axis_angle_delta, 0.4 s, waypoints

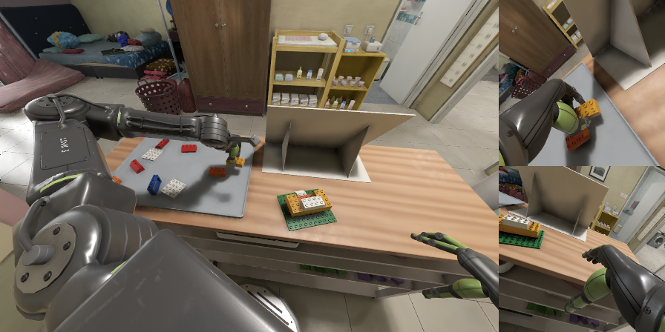R 391 -241 72, 15 39 -91, 91 31 29, 96, tips 15 -12 123, 21 106 124, 4 106 125, -13 107 122, -28 104 102. L 429 331 73, 1 0 -100, -93 -37 -1, 13, tips 15 -27 124, 17 -67 125, 6 -44 65, -10 -41 58, -21 -40 53. Base. Head 33 47. Camera 86 45 510, 57 38 -73, 55 -84 0

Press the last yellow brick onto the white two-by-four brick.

right position: 0.0 0.0 0.0; rotation: -0.21 0.41 -0.89 0.3
left position: -0.6 -12.4 2.6; rotation: 0.00 0.01 1.00 13.1; gripper: 0.0; thumb: 0.4 -2.8 -1.1; index: 0.3 2.8 -1.1; middle: 0.0 -0.1 -0.3; ring: -0.1 -0.1 -0.2; little: 0.0 -0.1 -0.1
base: 0.0 0.0 0.0
head: -0.5 0.0
